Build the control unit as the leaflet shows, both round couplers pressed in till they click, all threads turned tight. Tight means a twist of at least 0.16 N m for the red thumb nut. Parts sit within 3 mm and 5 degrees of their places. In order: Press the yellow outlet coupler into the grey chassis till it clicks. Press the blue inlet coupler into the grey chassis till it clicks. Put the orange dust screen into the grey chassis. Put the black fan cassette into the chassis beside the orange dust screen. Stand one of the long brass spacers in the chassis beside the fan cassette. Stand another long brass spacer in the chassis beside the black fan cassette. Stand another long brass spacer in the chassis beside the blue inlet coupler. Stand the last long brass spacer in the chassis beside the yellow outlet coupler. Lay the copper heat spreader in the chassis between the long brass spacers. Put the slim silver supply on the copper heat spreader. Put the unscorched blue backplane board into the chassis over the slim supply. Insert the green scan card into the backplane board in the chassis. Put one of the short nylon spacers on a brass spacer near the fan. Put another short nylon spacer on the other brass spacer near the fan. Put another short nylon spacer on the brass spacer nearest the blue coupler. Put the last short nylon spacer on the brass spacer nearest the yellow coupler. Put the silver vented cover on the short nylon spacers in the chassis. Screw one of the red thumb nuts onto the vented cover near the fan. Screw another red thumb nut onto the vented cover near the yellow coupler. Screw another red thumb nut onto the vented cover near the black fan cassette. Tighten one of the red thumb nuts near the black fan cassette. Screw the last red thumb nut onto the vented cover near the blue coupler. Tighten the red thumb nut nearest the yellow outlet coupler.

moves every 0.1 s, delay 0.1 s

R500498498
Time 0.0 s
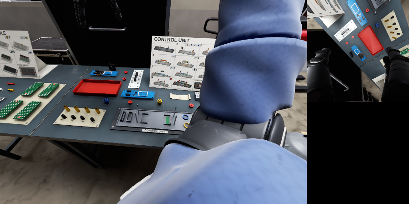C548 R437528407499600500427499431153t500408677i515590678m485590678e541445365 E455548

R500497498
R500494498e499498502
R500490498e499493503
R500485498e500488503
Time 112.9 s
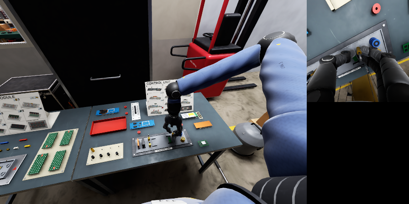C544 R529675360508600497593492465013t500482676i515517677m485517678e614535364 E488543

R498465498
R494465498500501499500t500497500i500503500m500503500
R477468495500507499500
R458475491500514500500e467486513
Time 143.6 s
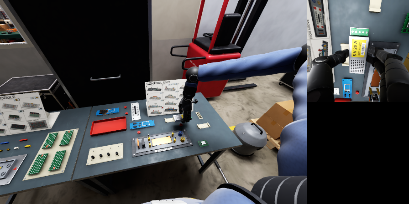C544 R548666385501600501517501401044t500467676i515533678m485533678e640536346 E488543

R451480455e472491520
R451481455e467491522
R450481455e464490523
R452483456e460491523
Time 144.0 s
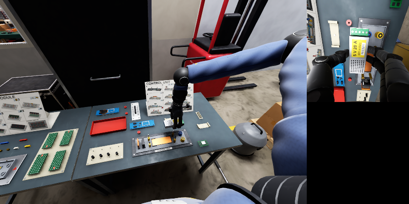C544 R528659367501600501517501401044t500467676i515533678m485533678e628532355 E488543

R455493458e458498523
R460508463e458508523
R473526475e469521518
R486538487e482530512
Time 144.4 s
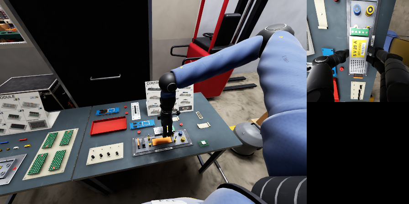C544 R511658352501600501517501401044t500467676i515533678m485533678e610530367 E488543

R495541494
R499535497
R500524499
R499514499
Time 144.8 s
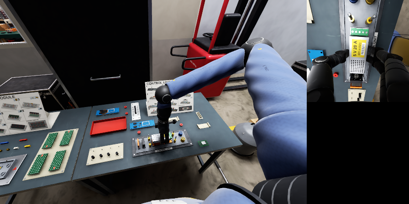C544 R509675350500600500517500401044t500467676i515533678m485533678e603542371 E488543

R499505499
hold
hold
hold
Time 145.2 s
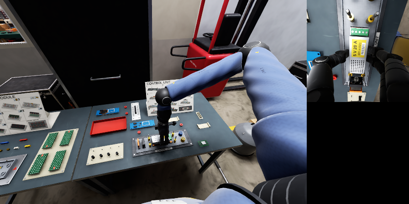C544 R509678350500600500517500401044t500467676i515533678m485533678e603546371 E488543

hold
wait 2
R499499499
hold
hold
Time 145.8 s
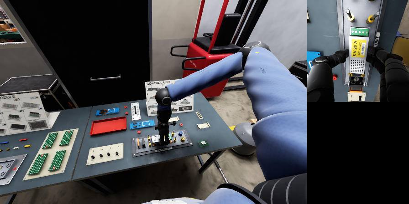C544 R509678350500600500517500401044t500467676i515533678m485533678e603546371 E488543

hold
R500501498
R500504498
R500506498
R500505498
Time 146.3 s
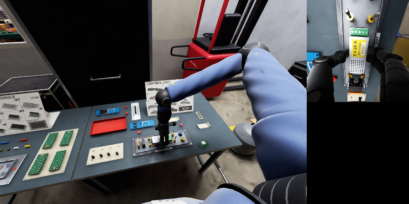C544 R509680350500600500517500401044t500467676i515533678m485533678e603547371 E488543

R499504498
R499503499
hold
hold
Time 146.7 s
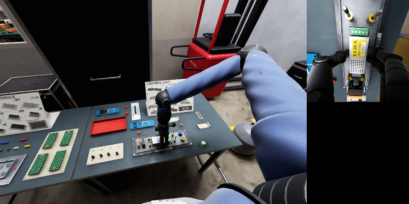C544 R509682350500600500517500401044t500467676i515533678m485533678e603549371 E488543

Rt500520494i500484496m500484496
Rt500507498i500494499m500494499
Rt500499500i500501500m500501500
Rt500498500i500502500m500502500
Rt500497500i500503500m500503500
Rt500497500i500503500m500503500
Rt500497500
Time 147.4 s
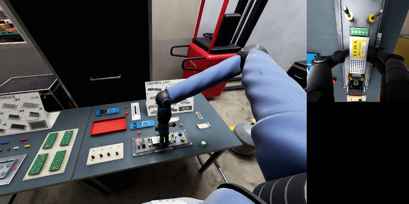C544 R509682350500600500517500401051t500464676i515537678m485537678e603549371 E488543

R499499498
Rt500498500
hold
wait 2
R499492499e502491499
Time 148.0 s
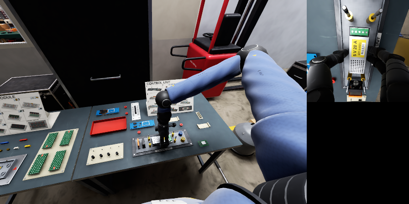C544 R509682350500600500517500401055t500461676i515538678m485538678e603549371 E488543

R499483499e503486498
R498472500
R495465503t500495500i500504500m500504500
R484461515t500492500i500508500m500508500
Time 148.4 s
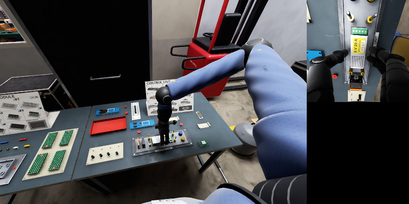C544 R509673350500600501517501401056t500460676i515538678m485538678e604543371 E488543

R471465527e481474505
R461479538499500499500e470483509
R456492544e464494511
R455500546e463502512
